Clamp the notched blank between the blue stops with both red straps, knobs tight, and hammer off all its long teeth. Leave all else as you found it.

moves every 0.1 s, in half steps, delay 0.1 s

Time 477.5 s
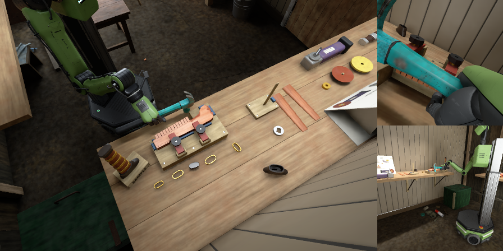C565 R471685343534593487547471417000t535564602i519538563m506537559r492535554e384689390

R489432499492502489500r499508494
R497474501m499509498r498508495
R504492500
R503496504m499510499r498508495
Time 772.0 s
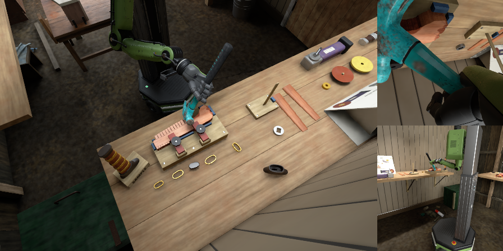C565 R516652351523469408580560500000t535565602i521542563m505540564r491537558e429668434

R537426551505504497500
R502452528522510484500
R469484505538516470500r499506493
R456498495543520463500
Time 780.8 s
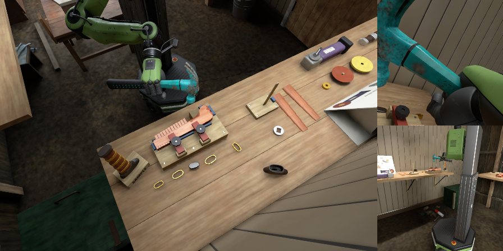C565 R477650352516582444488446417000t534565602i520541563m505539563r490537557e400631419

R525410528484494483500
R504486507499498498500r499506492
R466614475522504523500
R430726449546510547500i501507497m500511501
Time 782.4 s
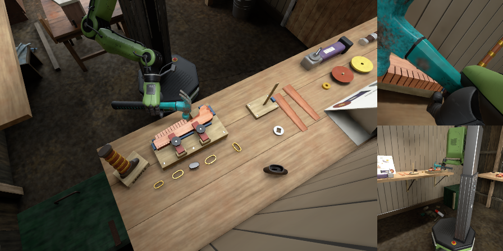C565 R467691352500595470495470405000t534565602i521542563m505540564r490538561e406651430

R512402483483502495500m500509498r500505487
R528340483472500483500
R543316503468496476500
R548326527468492474500
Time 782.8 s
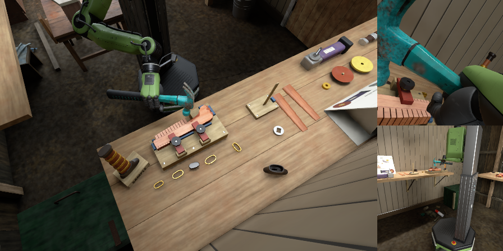C565 R472664348509588453492454412000t534565602i521541563m506539562r491537557e401637423

R552336541471488472500
R542374540478488477500i500506496m500510500
R522436523r499506492
R489536497508502507500
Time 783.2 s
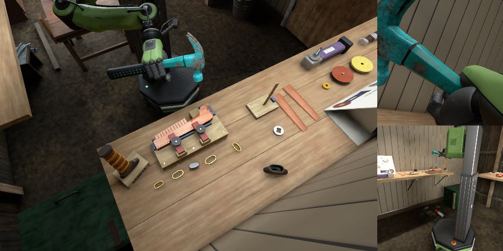C565 R481639355524577441491441420000t534565602i521541563m506539562r491537557e398623417

R446664463529508534500
R418758454549510552500i500506497m499511501
R423798492560506549500r499506493
R449774531560502537500
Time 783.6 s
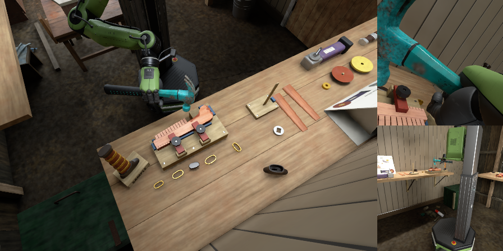C565 R466684349495594466500465406000t534565602i521541563m505539563r490537557e404647428

R491580522518498510500
R501498496502500501500r499505488 B500500500
Rr499505489e509504497
Rr499505488e509512497
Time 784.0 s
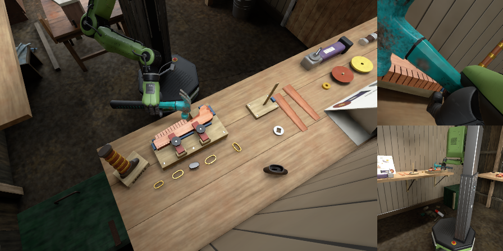C565 R467691351500595470498470405000t534565602i520542563m505540565r490538562e405649431

Ri500505496m501509498r499505488e508520494
Re508520494
Re508518494
Rm500509498r500505488e506518495
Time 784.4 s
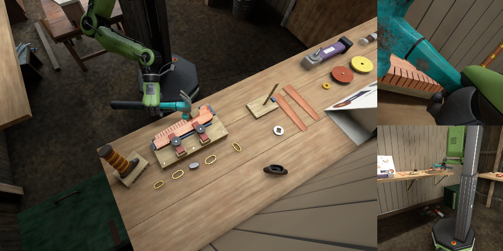C565 R467690351500595470498470405000t534565602i520542563m506540564r490537561e406649431

Re507518496
R494506498502502509500e507518496
Rm500509498
Rr499505488
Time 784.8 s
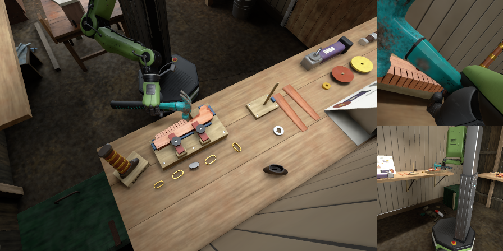C565 R467690351499595469498469405000t534565602i520542563m506540564r490537561e405650430

hold
Ri501504496r499505487
Rm500509498
hold
hold
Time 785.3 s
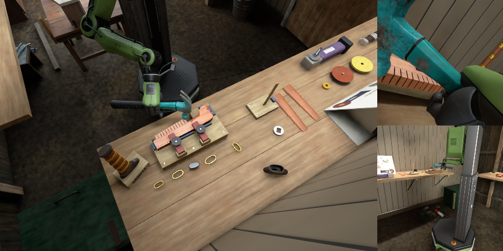C565 R467690351500595469498469405000t534565602i521542562m506540564r490537560e405650430

Ri500505497
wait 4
Rr500506488
hold
hold
hold
Ri500505497
hold
R500474492497500503500
R515406484483500493500
R532344483472498483500r499506489
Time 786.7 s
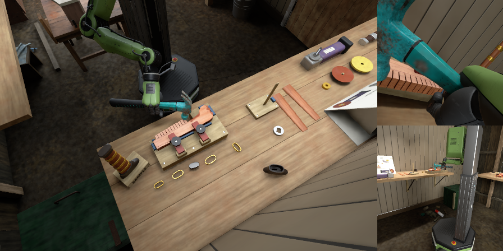C565 R468683349501593464497464407000t534565602i521541563m506539563r491537557e403646428

R548318500468496476500i500505497
R552328522469492472500m499510500
R556338537471486471500
R547376537478486477500
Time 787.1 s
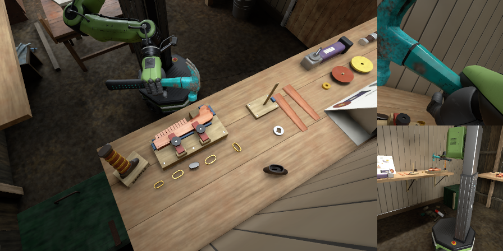C565 R479647351520581445494445417000t534565602i521541563m505539563r490537557e399627419

R524436524
R489536497507502506500r499506492
R442662464528510533500i500506497
R411756455547514554500
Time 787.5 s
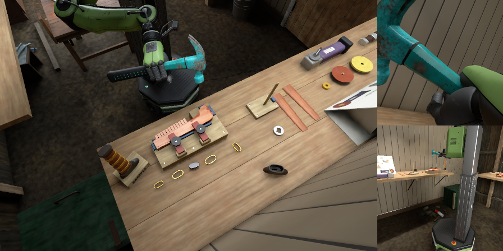C565 R477652350515583447497447415000t534565602i520541563m505539563r490537557e399630420

R417794492557508553500m500511501r499506493
R444772533557502540500
R489580524518500510500
R501498496502500501500r499505488 B500500500
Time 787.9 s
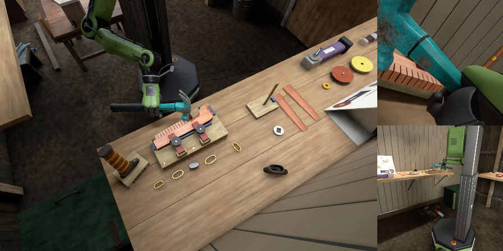C565 R466690351497595469502469405000t534565602i520543564m505541566r490537562e406650430

Rr499505488e509504497
Ri501504496e509510497
Ri501505496m500509498r499505488e508520494
R494502498501502511500e508518494
